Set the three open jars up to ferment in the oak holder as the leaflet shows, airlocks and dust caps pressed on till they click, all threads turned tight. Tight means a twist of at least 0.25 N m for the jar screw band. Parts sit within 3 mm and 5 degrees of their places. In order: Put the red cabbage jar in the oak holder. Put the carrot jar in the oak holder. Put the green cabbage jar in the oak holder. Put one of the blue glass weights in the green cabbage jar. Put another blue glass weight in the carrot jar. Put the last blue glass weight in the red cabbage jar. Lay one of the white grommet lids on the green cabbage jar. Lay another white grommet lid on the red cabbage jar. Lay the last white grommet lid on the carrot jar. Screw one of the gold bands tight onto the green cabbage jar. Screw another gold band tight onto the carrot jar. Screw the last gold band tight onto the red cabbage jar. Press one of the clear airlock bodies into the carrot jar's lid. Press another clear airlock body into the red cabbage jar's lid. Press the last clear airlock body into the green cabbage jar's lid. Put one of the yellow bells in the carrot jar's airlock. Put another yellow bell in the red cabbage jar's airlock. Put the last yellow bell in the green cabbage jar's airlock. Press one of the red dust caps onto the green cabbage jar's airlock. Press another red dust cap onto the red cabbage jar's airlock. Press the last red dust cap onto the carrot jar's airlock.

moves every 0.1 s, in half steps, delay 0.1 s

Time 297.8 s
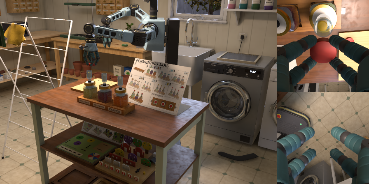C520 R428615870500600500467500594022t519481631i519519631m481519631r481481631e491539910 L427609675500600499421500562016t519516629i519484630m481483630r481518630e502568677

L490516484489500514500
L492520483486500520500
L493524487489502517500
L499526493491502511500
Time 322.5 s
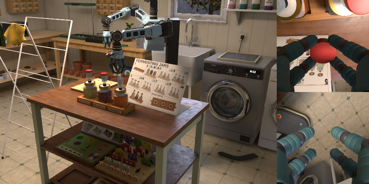C520 R428615870500600500467500594022t519481631i519519631m481519631r481481631e490539910 L469616658500600501422499562013t519514630i519485630m481482631r481518631e543555679

L503476449
L502484470
hold
hold
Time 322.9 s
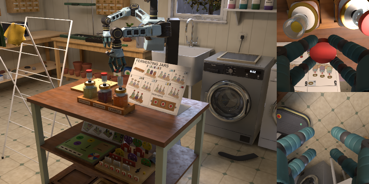C520 R428615870500600500467500594022t519481631i519519631m481519631r481481631e490539910 L470612648500600501422500562013t519514630i519485630m481482631r481518631e540556678

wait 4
L503500503
Li501514494m501515494r501483493
L503498503
Li501514494m501515494r501483493
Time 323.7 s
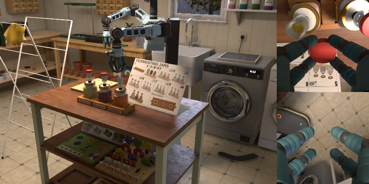C520 R428615870500600500467500594022t519481631i519519631m481519631r481481631e491539910 L470612647500600500422500562013t519514630i519485630m481482631r481518631e540556678

Li501514494m501515494r501483493
Lt499493498i501514495m501515495r501483494
L503494500i501514495m501515495r501483494
L506488497499500501500i501514494m501515494r501483493
L513486482493500504500i501514494m501516494r501483493
L523490463484500507500i501514494m501516494r501483493
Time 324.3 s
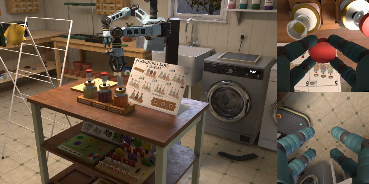C520 R428615870500600500467500594022t519481631i519519631m481519631r481481631e491539910 L470611647500600500422500562013t519515630i519485631m481482631r481518631e540556678

L529502452479500510500i501513494m501515494r501483493
L530516454480500508500i501513494m501515494r501483493
L524524465484500507500i501513494m501515494r501483493
L513524482i501513494m501515494r501483493
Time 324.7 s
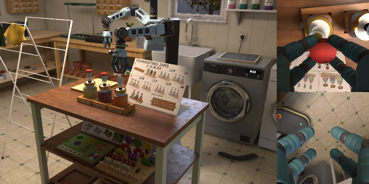C520 R428615870500600500467500594022t519481631i519519631m481519631r481481631e491539910 L474612639495599489422503562013t519515630i519485630m481482631r481518631e545554680

L506518494i501513495m501515494r501483493
L501510501i502513495m502515494r502483493
L503504503i502513495m502515494r502483493
L503502503i502513495m502515494r502483493
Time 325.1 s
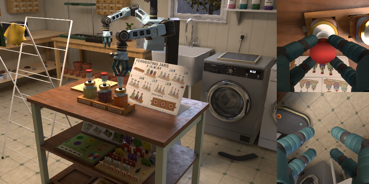C520 R428615870500600500467500594022t519481631i519519631m481519631r481481631e490539910 L475615637494599486422504562013t519515630i519485630m481482631r481518631e546554680

L501502501i502513495m502515494r502483493
L501502499i502513495m502515494r502483493
L500500497i502513495m502515494r502483493
L499500496i502513495m502515494r502483493
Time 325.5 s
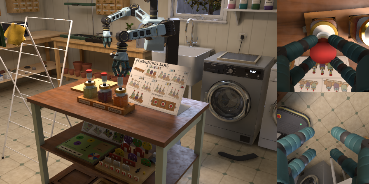C520 R428615870500600500467500594022t519481631i519519631m481519631r481481631e490539910 L475616637494599486422504562013t519515630i519485630m481482631r481518631e546554680

L499498496506500497500i502513495m502515494r502483493
L501500496511500494500i502513495m502515494r502483493
L501500496516500493500i502513495m502515494r502483493
L500502497517500492500i502513495m502515494r502483493
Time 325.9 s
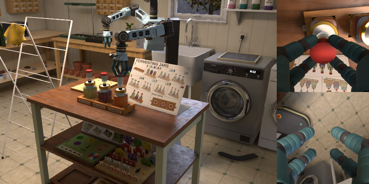C520 R428615871500600500467500594022t519481631i519519631m481519631r481481631e490539910 L475616636496599491422503562013t519515630i519485630m481482630r481518631e544555679

L501502499516500493500i502513495m502515494r502483493
L501504501510500496500i502513495m502515494r502483493
L503504503i502513495m502515494r502483493
L503502503501500499500i502513495m502515494r502483493
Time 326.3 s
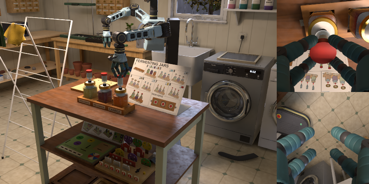C520 R428615870500600500467500594022t519481631i519519631m481519631r481481631e490539910 L475617636500600499422500562013t519515630i519485630m481482630r481518631e539556677

Li502513495m502515494r502483493
Li502513495m502515494r502483493
Li502513495m502515494r502483493
Li502513495m502515494r502483493
L503500503t499486493i502523489m502525488r502473486
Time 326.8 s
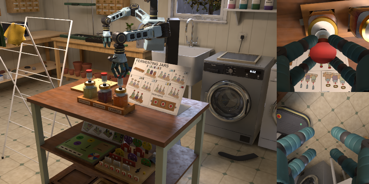C520 R428615870500600500467500594022t519481631i519519631m481519631r481481631e490539910 L475617636500600500422500562013t519515630i519485630m481482630r481518631e539556677

L503506503t499477488i502534479m502536478r502462476
L503510503i502534478m502537477r502461475
L501510501i502534478m502537477r502462475
L501510501t499479488i500535477r500464478
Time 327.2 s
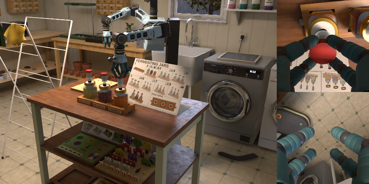C520 R428615870500600500467500594022t519481631i519519631m481519631r481481631e490539910 L475618636500600500422500562009t520512629i519487630m481483630r481517630e539556677

L501512501
L501516501
L501520501
L501520501
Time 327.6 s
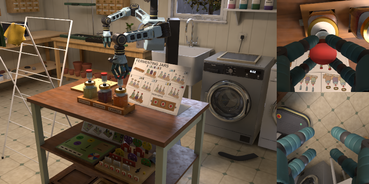C520 R428615871500600500467500594022t519481631i519519631m481519631r481481631e490539910 L475619636500600500422500562008t520511628i519487630m481484630r481517630e539556677

hold
L500512500
L500502500
L500494500
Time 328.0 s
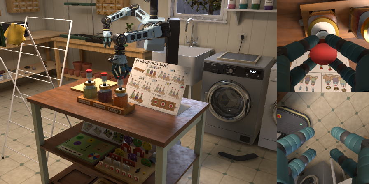C520 R428615871500600500467500594022t519481631i519519631m481519631r481481631e490539910 L475619636500600500422500562007t521511628i519487629m481484630r481517630e539556677

L501488501e507506501
L501486501
hold
hold
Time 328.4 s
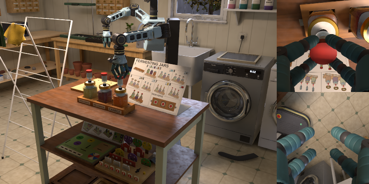C520 R428615870500600500467500594022t519481631i519519631m481519631r481481631e490539910 L475619636501600500422500562008t521511628i519487630m481484630r481517630e539557677

hold
hold
hold
hold
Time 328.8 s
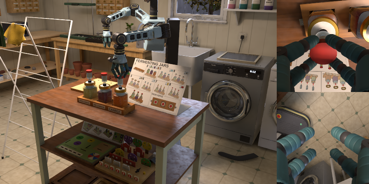C520 R428615870500600500467500594022t519481631i519519631m481519631r481481631e491539910 L475618636501600500422500562008t521511628i519487630m481484630r481517630e539557677

L503498503t499482491i500532480m500533481r500465480
L503504503t499493497i500518491m500520491r500479491
Lt499510502i500495500m500498500r500501500
L503494503t499518503i500484502m500486502r500512501
L501482501t499519502i500482501m500485501r500513501
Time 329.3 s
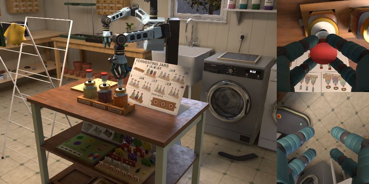C520 R428615870500600500467500594022t519481631i519519631m481519631r481481631e491539910 L475619636500600500422500562012t521513629i519486630m481483630r481519630e539557677

L500468503t498509501i500488501m500490501r500509501
L501448507t498512500i500486500m500487500r500513500
L500432517t499514500i500485500m500485500r500515500
L495420544t500512500i500488500r500512500
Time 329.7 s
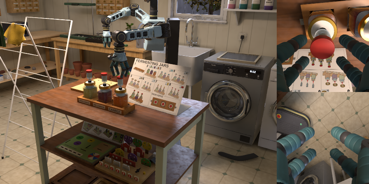C520 R428615870500600500467500594022t519481631i519519631m481519631r481481631e490539910 L475614636500600500422500562046t519531631i519469631m481469631r481531631e539557677

L490420572m500493500
L487430586m500497500
L488442585
L490460566
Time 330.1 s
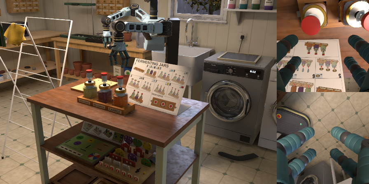C520 R428615870500600500467500594022t519481631i519519631m481519631r481481631e490539910 L473600646500600499422501562069t519543631i519458631m481458631r481542631e542554679

L494476545e503506500
L497488525
hold
L501498504501500501500
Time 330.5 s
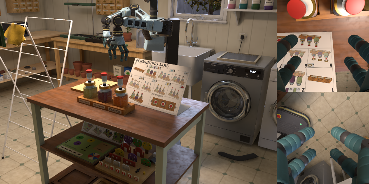C520 R428615870500600500467500594022t519481631i519519631m481519631r481481631e490539910 L471595655500600499422501562070t519543631i519457631m481457631r481542631e543554679

hold
L503498503
hold
hold
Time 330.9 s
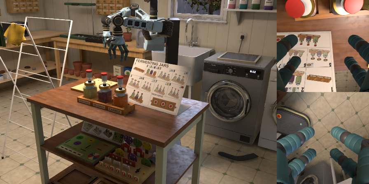C520 R428615870500600500467500594022t519481631i519519631m481519631r481481631e491539910 L471595655500600500422500562070t519543631i519457631m481457631r481542631e543554679

hold
hold
hold
hold
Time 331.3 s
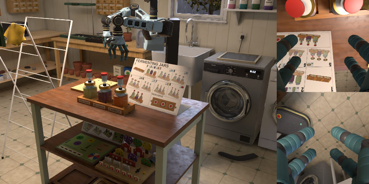C520 R428615870500600500467500594022t519481631i519519631m481519631r481481631e491539910 L471595656500600500422500562070t519543631i519457631m481457631r481542631e543554679

hold
hold
hold
hold
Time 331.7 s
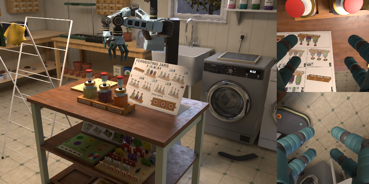C520 R428615870500600500467500594022t519481631i519519631m481519631r481481631e491539910 L471595656500600500422500562070t519543631i519457631m481457631r481542631e543554679

done
